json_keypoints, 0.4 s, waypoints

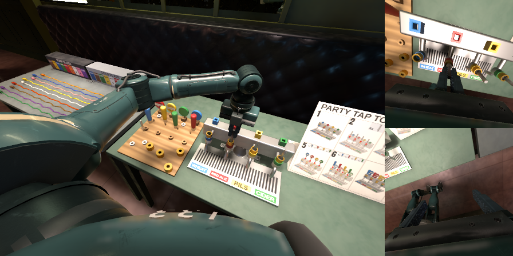R 309 -368 384, 0 0 -100, 0 -100 0, 110. L 500 117 180, 0 0 -100, 11 -99 0, 9. Base. Head 32 45. Camera 99 43 587, 60 37 -71, 52 -85 0
{"right": {"points": [309.0, -368.0, 503.9, 309.0, -303.0, 383.9, 309.1, -433.0, 383.9]}, "left": {"points": [500.1, 116.2, 299.7, 501.3, 102.3, 179.7, 498.2, 130.7, 179.8]}, "base": [0.0, 0.0, 0.000], "head": [0.551, 0.786]}

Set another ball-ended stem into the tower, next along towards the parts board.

{"right": {"points": [309.0, -368.0, 503.9, 309.0, -303.0, 383.9, 309.0, -433.0, 383.9]}, "left": {"points": [499.7, 116.2, 284.5, 500.5, 106.7, 164.4, 498.3, 126.5, 164.5]}, "base": [-0.1, 0.0, 0.000], "head": [0.550, 0.786]}
